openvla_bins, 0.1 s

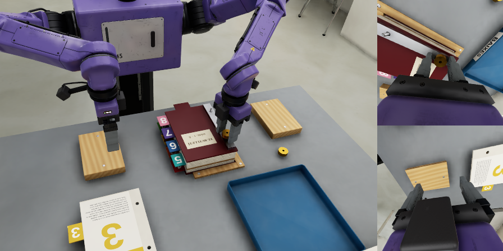R -202 18 832, -6 73 68, 32 66 -68, 94. L 110 22 929, -6 73 68, 59 58 -56, 40. Base. Camera 726, 6 -73 -68

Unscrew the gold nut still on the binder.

128 128 128 128 128 128 255 128 127 128 126 150 149 110 128 128 128
